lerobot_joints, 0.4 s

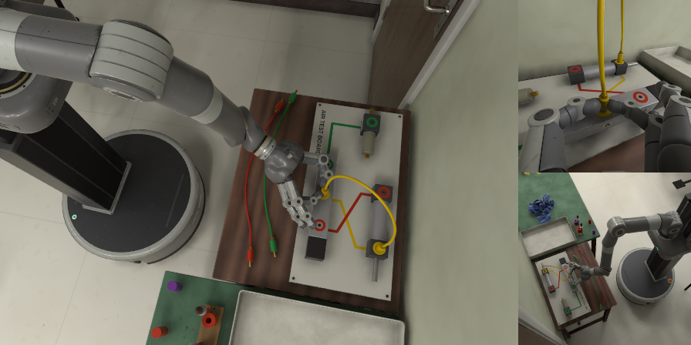R joints 9 72 18 101 45 -79 93, 780 -29 74, 88 -31 -37, -34 -94 -1, 9, tips 0 -18 158, 30 94 176, 0 14 160, -30 95 176. Torso joints 872. Camera 714 -340 1008, -11 33 -94, 97 23 -3
{"j1.pos": 9.1, "j2.pos": 71.9, "j3.pos": 17.7, "j4.pos": 100.9, "j5.pos": 44.8, "j6.pos": -78.6, "j7.pos": 93.0, "grip.pos": 6, "thumb_x.pos": 0.0, "thumb_y.pos": -18.2, "thumb_z.pos": 158.2, "index_x.pos": 30.3, "index_y.pos": 94.5, "index_z.pos": 176.2, "middle_x.pos": 0.0, "middle_y.pos": 13.8, "middle_z.pos": 160.4, "ring_x.pos": -30.3, "ring_y.pos": 94.9, "ring_z.pos": 175.8, "t1.pos": 872.4}

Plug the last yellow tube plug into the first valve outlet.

{"j1.pos": 9.3, "j2.pos": 70.4, "j3.pos": 17.9, "j4.pos": 101.5, "j5.pos": 44.9, "j6.pos": -77.5, "j7.pos": 92.2, "grip.pos": 12, "thumb_x.pos": 0.0, "thumb_y.pos": -22.7, "thumb_z.pos": 157.9, "index_x.pos": 30.3, "index_y.pos": 94.0, "index_z.pos": 176.7, "middle_x.pos": 0.0, "middle_y.pos": 18.1, "middle_z.pos": 160.4, "ring_x.pos": -30.3, "ring_y.pos": 94.5, "ring_z.pos": 176.3, "t1.pos": 872.4}
